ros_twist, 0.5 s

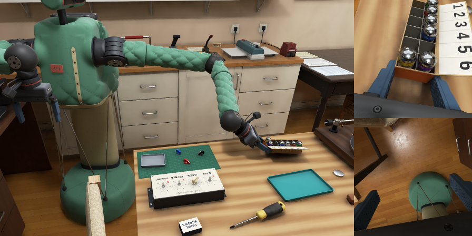R 638 70 250, 0 0 -100, 0 -100 0, 110. L 540 936 32, 5 79 -60, 100 -7 0, 51. Camera 1414 499 677, -87 5 -49, 5 100 0

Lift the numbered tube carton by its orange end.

right_twist: {linear: {x: 0.000, y: 0.000, z: 0.000}, angular: {x: 0.00, y: 0.00, z: 0.00}}
right_gripper: {position: 0.110}
left_twist: {linear: {x: -0.001, y: 0.000, z: 0.025}, angular: {x: 0.00, y: 0.00, z: 0.00}}
left_gripper: {position: 0.042}
